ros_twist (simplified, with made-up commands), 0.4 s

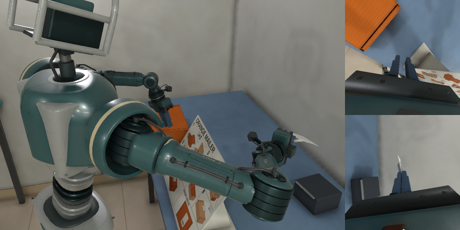R 623 -319 1057, 98 14 -16, 16 2 99, 0. L 513 196 946, 15 -31 -94, -2 -95 31, 16. Base. Camera -277 -758 1649, 57 67 -47, 75 -66 -2

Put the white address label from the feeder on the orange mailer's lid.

right_twist: {linear: {x: -0.003, y: 0.169, z: 0.198}, angular: {x: 0.00, y: 0.00, z: 0.02}}
right_gripper: {position: 0.000}
left_twist: {linear: {x: 0.000, y: 0.000, z: 0.000}, angular: {x: 0.00, y: 0.00, z: 0.00}}
left_gripper: {position: 0.016}
cmd_vel: {linear: {x: 0.000, y: 0.000}, angular: {z: 0.000}}
